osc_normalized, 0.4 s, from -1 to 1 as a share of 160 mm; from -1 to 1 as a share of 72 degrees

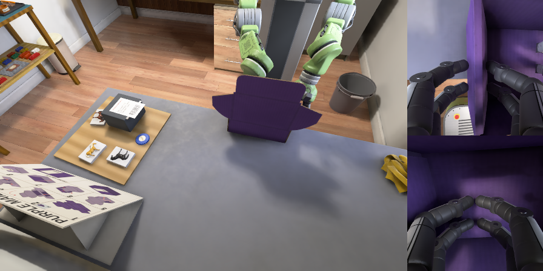R 568 -62 15, 1 0 -100, 0 100 0, 1, tips 18 -9 144, 18 8 144, -18 10 144, -18 -10 144. L 537 85 41, 38 -15 -91, -1 -99 16, 21, tips 18 21 146, 18 -16 144, -18 -17 145, -18 25 145. Base. Camera 1114 -32 645, -55 -22 -81, -31 95 -4

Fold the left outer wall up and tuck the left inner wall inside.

[0.000, 0.000, 0.000, 0.000, 0.000, 0.000, 0.81, 0.000, 0.000, 0.000, 0.000, 0.000, 0.000, 0.000, 0.000, 0.000, 0.000, 0.000, 0.000, -0.001, 0.019, -0.012, -0.062, -0.002, -0.034, 0.98, 0.000, -0.037, -0.007, 0.000, 0.041, -0.010, 0.000, 0.050, -0.011, 0.000, -0.051, -0.012, 0.000, 0.000, 0.000]
